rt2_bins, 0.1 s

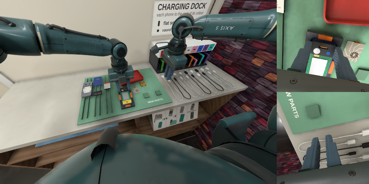R 425 -259 108, 1 0 -100, 100 1 1, 12. L 466 -37 41, 1 -1 -100, 1 -100 1, 41. Base. Head -15 47. Camera 105 -21 394, 65 -18 -74, -26 -97 0

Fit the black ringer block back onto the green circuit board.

0 128 128 128 128 128 128 227 128 128 125 128 128 128 184 128 128 128 128 128
